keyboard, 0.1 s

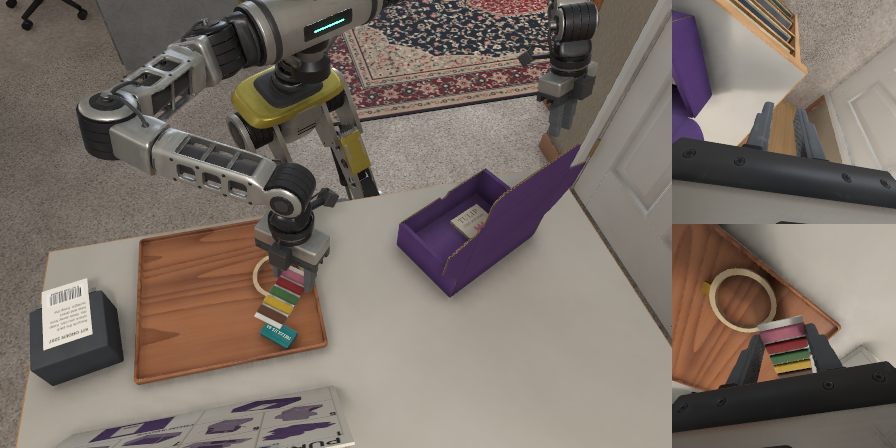R -84 731 433, -6 100 -8, 88 1 -47, 51. L 445 689 756, 15 96 -21, 81 0 59, 26. Base. Camera 822, -1 80 60, 100 2 0

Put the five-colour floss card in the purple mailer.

R> d23 r3 w11 q7 x10
